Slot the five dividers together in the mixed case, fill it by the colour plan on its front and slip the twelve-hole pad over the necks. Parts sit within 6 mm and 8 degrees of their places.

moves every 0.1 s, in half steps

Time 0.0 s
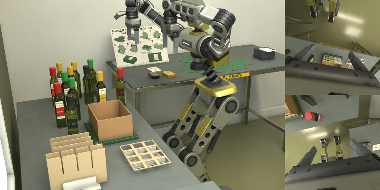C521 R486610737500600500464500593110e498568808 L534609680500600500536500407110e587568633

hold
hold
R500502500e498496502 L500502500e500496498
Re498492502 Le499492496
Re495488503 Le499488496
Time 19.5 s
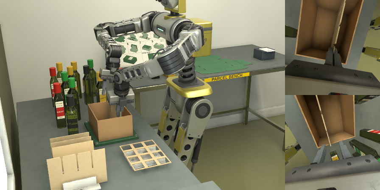C521 R456660657480598493408479467042e445595730 L471669620486595528594504533002e526590558

R497550477
R489538490
R486520496
R488508496
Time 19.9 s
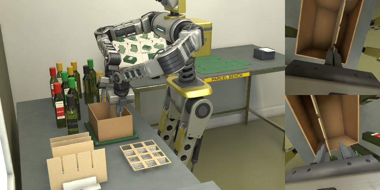C521 R454667655480598493408479467042e447599727 L471669620486595528594504533002e526590558

R492500497
hold
hold
hold
L500500500
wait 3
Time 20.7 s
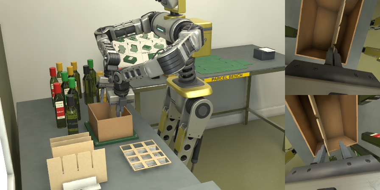C521 R454667655480598493408479467042e447599727 L471669620486595528594504534002e526590558

L500500500500500500520
hold
hold
hold
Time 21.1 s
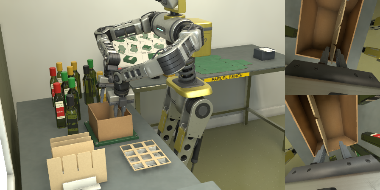C521 R453667655480598493408479467042e446599727 L471669620486595528594504534022e526590558

L500496500
L500486500
L500470500
L500452500
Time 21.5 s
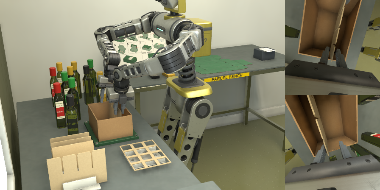C521 R453667655480598493408479467042e446599727 L471665620486595528594504534022e526589557

L497446491500496502500
L489454476500488502500
L480466455502482500500
L468472427502476500500
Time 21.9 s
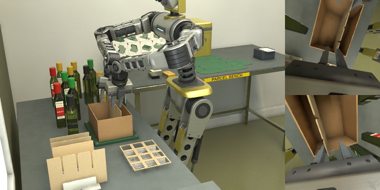C521 R453667655480598493408479467042e446599727 L468656613482595527590505543022e531585555

L463478408502472502500
L460482399502472502500
L461486397502470502500
L461488397499466504500e519492495
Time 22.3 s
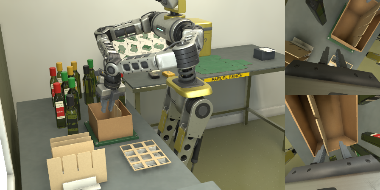C521 R453667655480598493408479467042e446599727 L459652591475594524578505562022e538584553

L463492395499460504500e512494498
L465494394501452504500e510496498
L468500390503448505500
L472500389503446505500
